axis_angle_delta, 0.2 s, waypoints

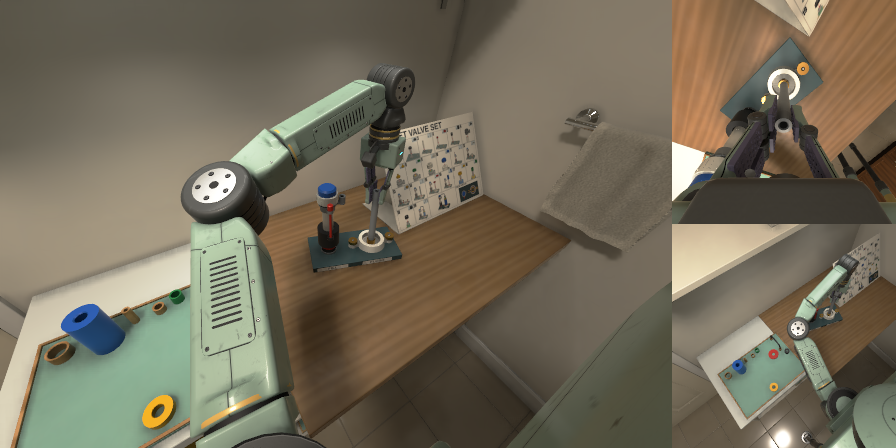R 631 -410 985, 0 0 -100, -88 -47 0, 16. Base. Camera 228 -44 1342, 65 -40 -64, -52 -85 0

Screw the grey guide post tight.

position: 0.1 0.0 0.0; rotation: 0.00 0.00 1.00 19.5; gripper: 2.6
